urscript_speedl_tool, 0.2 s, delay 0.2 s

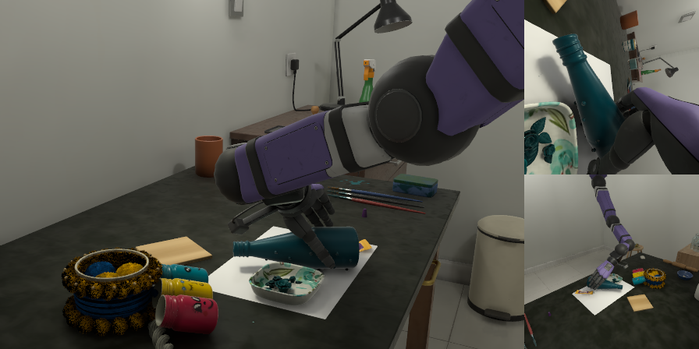R 107 360 874, 58 81 10, -9 -6 99, 91, tips 15 -6 122, 21 100 120, 4 101 123, -12 101 119, -28 99 100. Base. Camera 399, 1 27 96, 100 -3 0

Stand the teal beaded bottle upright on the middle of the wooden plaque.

speedl(in_tool([0.000, 0.000, 0.000, 0.00, 0.00, 0.00]), a=5)
rq_move(40)
set_thumb([0.000, 0.018, 0.000])
set_index([0.000, 0.000, 0.000])
set_middle([0.000, -0.018, 0.000])
set_ring([0.000, -0.012, 0.000])
set_little([0.000, 0.000, 0.000])
set_base([0.000, 0.000, 0.00])
